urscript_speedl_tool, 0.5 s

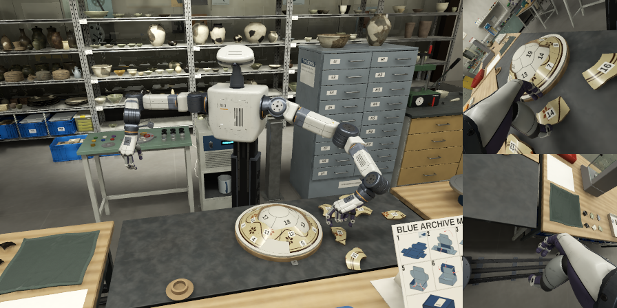R -458 636 1376, 11 94 33, -31 35 -89, 49, tips 15 15 124, 24 79 125, 6 79 125, -10 40 66, -22 39 59. L 434 787 1083, -3 100 -5, 99 2 -11, 63, tips 15 -8 124, 23 -85 125, 6 -86 125, -10 -40 66, -21 -39 59. Base. Camera 849, -1 40 92, 100 2 0

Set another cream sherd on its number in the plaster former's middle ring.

speedl(in_tool([0.000, 0.000, 0.000, 0.00, 0.00, 0.00]), a=5) # right
rq_move(126) # right
set_thumb([0.000, 0.000, 0.000]) # right
set_index([0.000, 0.000, 0.000]) # right
set_middle([0.000, 0.000, 0.000]) # right
set_ring([0.000, 0.000, 0.000]) # right
set_little([0.000, 0.000, 0.000]) # right
speedl(in_tool([0.004, 0.000, 0.064, 0.01, 0.00, 0.01]), a=5) # left
rq_move(93) # left
set_thumb([0.000, 0.003, 0.000]) # left
set_index([0.000, 0.000, 0.000]) # left
set_middle([0.001, 0.002, 0.000]) # left
set_ring([0.000, 0.000, 0.002]) # left
set_little([0.000, -0.001, 0.002]) # left
set_base([0.000, 0.000, 0.000])
